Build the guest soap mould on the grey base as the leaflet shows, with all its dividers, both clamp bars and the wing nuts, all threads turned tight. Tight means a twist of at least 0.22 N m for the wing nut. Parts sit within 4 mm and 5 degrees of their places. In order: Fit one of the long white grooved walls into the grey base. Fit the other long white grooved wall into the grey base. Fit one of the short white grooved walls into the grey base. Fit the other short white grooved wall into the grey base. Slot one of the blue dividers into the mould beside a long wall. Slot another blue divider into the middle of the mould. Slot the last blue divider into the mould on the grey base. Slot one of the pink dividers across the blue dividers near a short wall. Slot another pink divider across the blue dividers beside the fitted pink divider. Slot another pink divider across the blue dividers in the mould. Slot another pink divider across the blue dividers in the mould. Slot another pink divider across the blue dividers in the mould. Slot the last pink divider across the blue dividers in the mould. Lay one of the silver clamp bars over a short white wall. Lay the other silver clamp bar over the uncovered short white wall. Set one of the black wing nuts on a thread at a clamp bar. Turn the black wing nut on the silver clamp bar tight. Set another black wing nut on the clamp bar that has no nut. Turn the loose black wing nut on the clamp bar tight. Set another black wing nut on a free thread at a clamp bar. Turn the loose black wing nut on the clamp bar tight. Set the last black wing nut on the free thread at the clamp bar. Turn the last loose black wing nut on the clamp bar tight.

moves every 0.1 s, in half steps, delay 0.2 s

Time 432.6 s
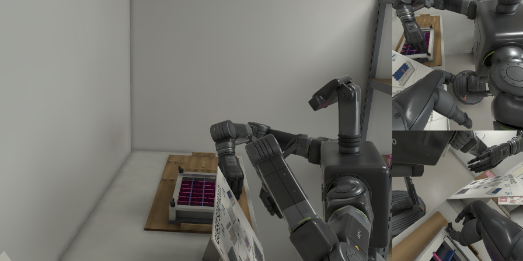C515 R535635555500600500543500410011t515529624i515565626m507544574r490540566l479539559e563606638 L568614484555581480510470405096t515512623i521394624m504394625r487393622l472396602e569608410

R503498500501384502500e461462407
R503498500501384502500e474426410
R503496503501384502500e486396412
R503498503501384502500e496396412
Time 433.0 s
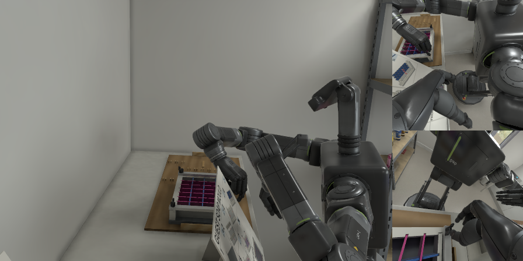C515 R535635555501600499590499457011t515529624i515565626m507544574r490540566l479539559e555605625 L567614484555581480510470405096t515512623i521394624m504394625r487393622l472396602e569608410

R503500503501386502500e504414421
R501508502501420502500e505450446
R501520502500462500500e499488474
R501528504e495508491
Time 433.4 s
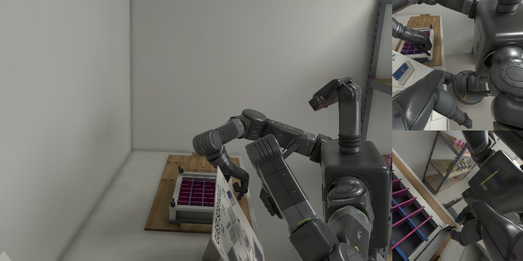C515 R535635555500600500595500532011t515529624i515565626m507544574r490540566l479539559e554586609 L568614484555581480510470405096t515512623i521394624m504394625r487393622l472396602e569608410

R500524503
R501514502500524503500
R503504500501552502500
R504498502500572500500e507502539
